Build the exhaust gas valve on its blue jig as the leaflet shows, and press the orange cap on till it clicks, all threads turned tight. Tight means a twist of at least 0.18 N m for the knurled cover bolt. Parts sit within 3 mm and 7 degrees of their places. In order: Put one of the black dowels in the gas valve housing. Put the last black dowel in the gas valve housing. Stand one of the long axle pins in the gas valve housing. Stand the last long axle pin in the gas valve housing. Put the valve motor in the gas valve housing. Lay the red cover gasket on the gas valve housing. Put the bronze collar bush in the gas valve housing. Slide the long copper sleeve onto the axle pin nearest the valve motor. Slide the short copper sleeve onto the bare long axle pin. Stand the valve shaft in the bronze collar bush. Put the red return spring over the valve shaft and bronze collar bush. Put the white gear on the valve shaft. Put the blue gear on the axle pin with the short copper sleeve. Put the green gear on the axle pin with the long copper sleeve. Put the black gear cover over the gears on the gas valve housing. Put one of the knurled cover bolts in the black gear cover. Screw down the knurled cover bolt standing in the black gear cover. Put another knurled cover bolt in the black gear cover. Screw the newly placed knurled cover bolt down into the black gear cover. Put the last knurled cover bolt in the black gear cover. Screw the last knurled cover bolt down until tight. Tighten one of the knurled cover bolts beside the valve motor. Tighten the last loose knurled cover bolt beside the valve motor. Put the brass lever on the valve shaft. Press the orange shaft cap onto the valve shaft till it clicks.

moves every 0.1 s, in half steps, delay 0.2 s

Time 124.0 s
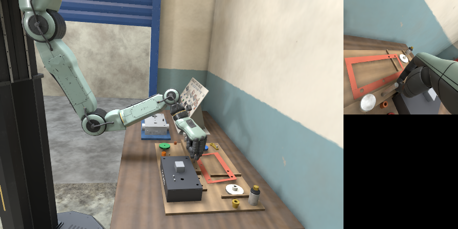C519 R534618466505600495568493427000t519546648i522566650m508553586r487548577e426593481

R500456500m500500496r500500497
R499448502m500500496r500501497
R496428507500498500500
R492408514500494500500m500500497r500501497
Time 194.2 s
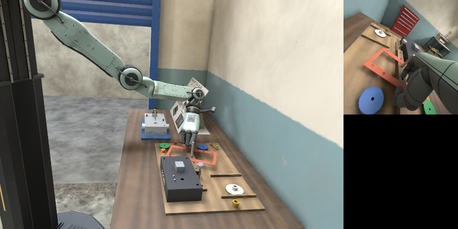C519 R533626496500600493476493403015t522532628i523580630m508552589r486549579e459546504

R501506498
hold
Rr500500501
hold
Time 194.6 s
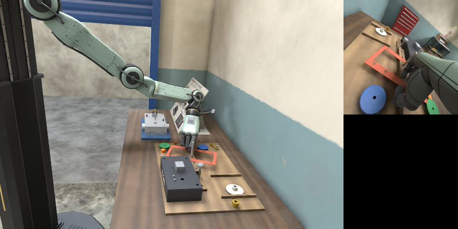C519 R534628495500600493476493403015t522532628i523580630m508552589r486549579e460546504

Rt500502500i500499500
Rt500505500i500496500
hold
Ri500496500
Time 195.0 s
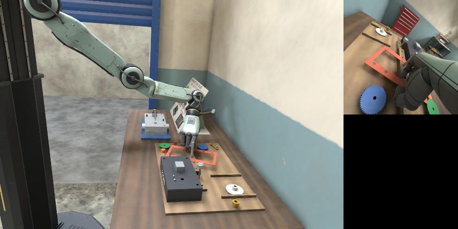C519 R534628495500600493476493403015t522532628i523580630m508552589r486549580e460546504

Ri500496500
Rt500501500i500496500
Rt500502500i500496500
Rt500503500i500495500
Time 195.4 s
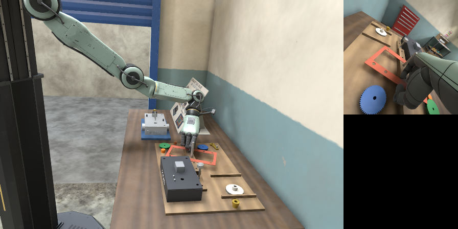C519 R534628495500600493476493403008t522537629i524575630m508552589r486549580e460546504

Rt500500499i500498499r500500499
Rt501503498i501496497m500500497r500500497
Rt501507497i502493496m500500496r500500496
Rt501508497m500500496r500500496
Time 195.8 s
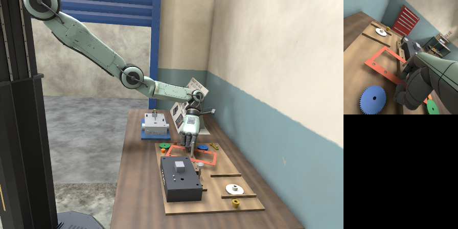C519 R534628495500600493476493403006t522538628i524573631m508552589r486549580e460546504

Rt500509497i501491496m500500496r500500497
R500494500m500500496r500500497
R500488500m500500496r500500497
R500484500m500500496r500501497
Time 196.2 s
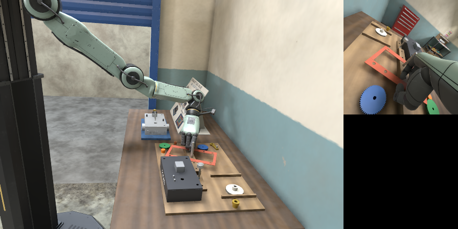C519 R534628495500600493476493403005t523538628i524573631m508552583r486549575e460546504

R500482500
R500488500m500500497r500501497
hold
Rm500501498r500501497
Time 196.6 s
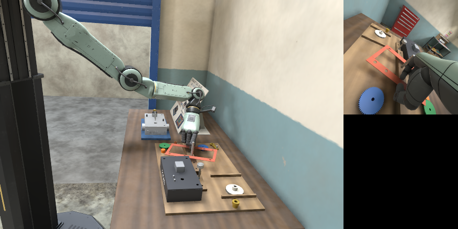C519 R534625496500600493476493403005t523539628i524573631m508552579r486550572e458548503

hold
R500496500
R500484500500494500500
R498472499500492500500
R498466499500494500500
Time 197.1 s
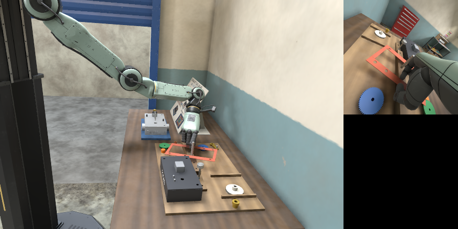C519 R534624495500600493476493403006t523539628i524573631m508553577r486551568e458548503

R500464500
R500464500499496502500
R501462498499492502500
R499464497500488500500
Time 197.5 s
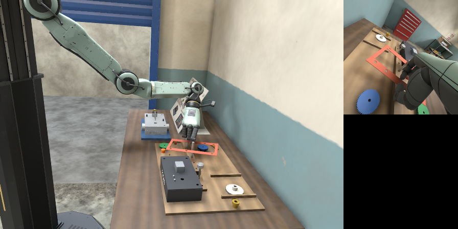C519 R534617495500600493481494402006t523539628i524573631m508553577r486551568e454552502

R499468497500484500500
R498472499500484500500
R498474499500484500500
R499486497
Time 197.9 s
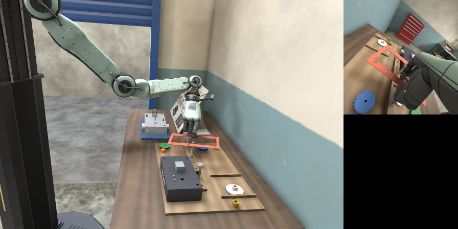C519 R534610495501600493489493401006t523539628i524573631m508553577r486551568e451556501

hold
hold
hold
R485494519498486499500
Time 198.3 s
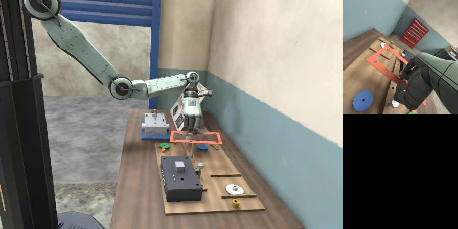C519 R533606495501600493496494400006t523539628i524573631m508553577r486551568e449558501

R467490539497472501500
R452488553497464501500
R449486559497460501500
R448488560499456502500
